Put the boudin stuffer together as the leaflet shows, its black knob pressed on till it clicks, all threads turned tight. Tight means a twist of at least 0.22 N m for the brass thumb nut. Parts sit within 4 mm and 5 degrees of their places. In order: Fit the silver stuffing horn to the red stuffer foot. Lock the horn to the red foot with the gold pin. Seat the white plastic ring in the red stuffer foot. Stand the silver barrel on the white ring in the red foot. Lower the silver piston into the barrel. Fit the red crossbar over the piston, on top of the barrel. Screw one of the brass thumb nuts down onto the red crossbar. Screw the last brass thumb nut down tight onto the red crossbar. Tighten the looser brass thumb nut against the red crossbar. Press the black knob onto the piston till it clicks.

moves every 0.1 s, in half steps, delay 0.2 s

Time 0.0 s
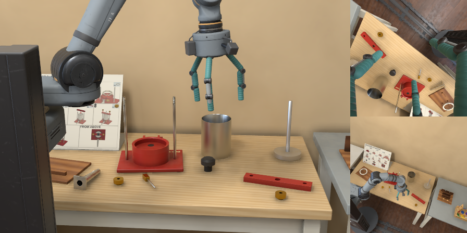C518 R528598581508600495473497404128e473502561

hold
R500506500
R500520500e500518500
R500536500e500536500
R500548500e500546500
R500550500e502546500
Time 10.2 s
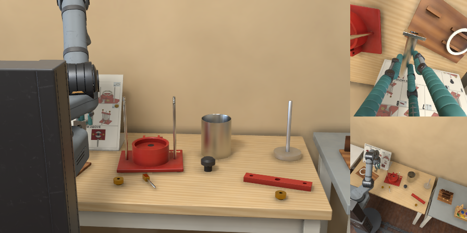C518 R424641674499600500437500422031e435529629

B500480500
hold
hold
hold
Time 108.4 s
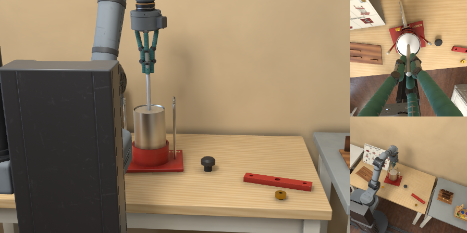C518 R477596666501600500586499551013e459515610

R500560498
R500560498
R500558498
R500552498
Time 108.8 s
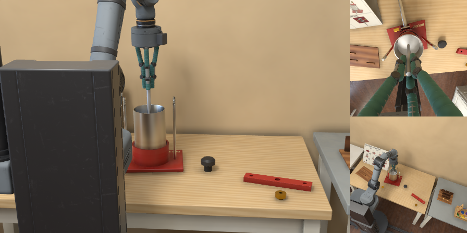C518 R477610666501600500586499550013e459517612

R500542498
R500530498
R500520498
R500510498
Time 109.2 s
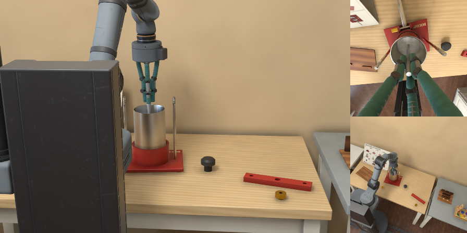C518 R477620666501600500586499550013e460519616

R500504500
hold
R500502498
hold
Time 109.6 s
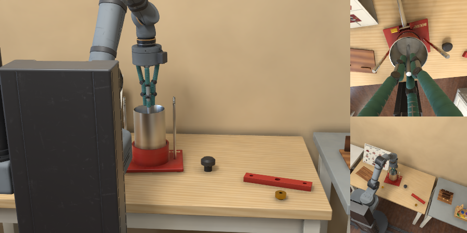C518 R477622666501600500586499550013e460519617

hold
R500498500
hold
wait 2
R500496500
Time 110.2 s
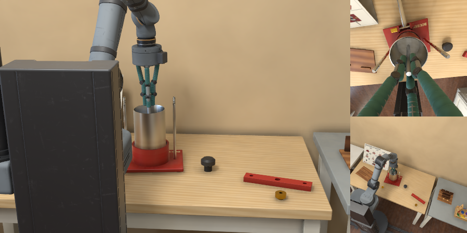C518 R477622666501600500586499550013e460519617

hold
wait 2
R500500498500500500537
hold
hold
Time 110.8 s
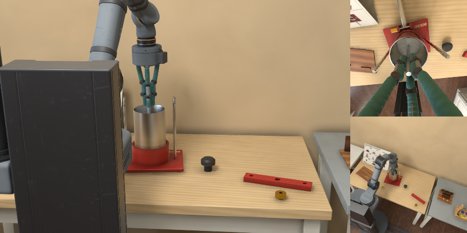C518 R477622666501600500586499551013e460519617

R500500500
hold
hold
hold
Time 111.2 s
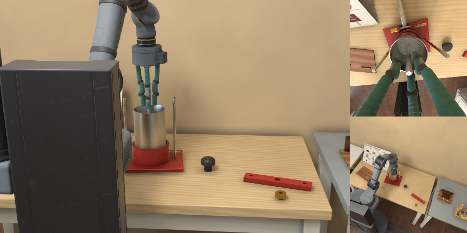C518 R477622666501600500586499550043e460519617

hold
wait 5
R498500500
hold
hold
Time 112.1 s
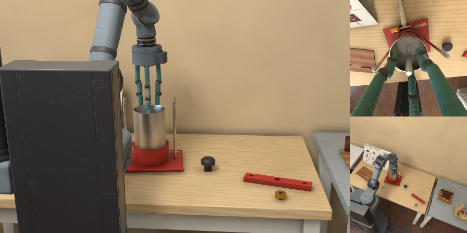C518 R477622666501600500586499550050e460519617

hold
R500490500
R502474500
R502450500
